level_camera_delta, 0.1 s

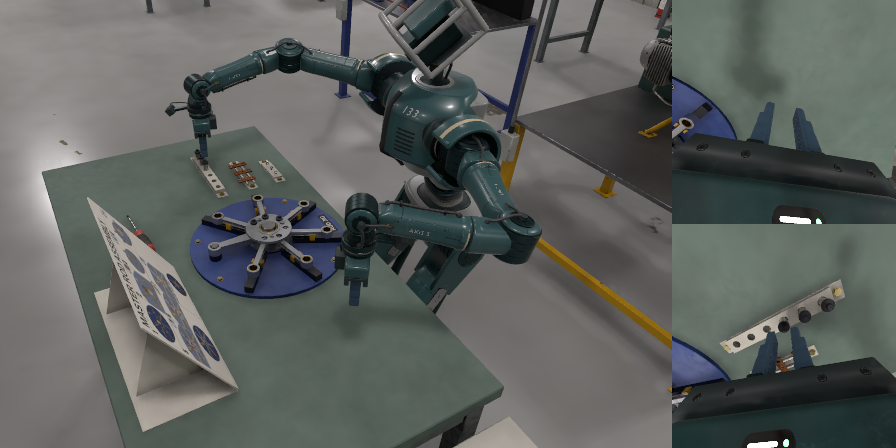R -369 869 1501, -1 100 0, -26 0 97, 20. L 75 815 839, 0 100 0, -8 0 -100, 28. Base. Camera 955, 3 60 80, 100 -4 0

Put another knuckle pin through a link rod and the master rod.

R499510499 L500500500500500500500 B500500500
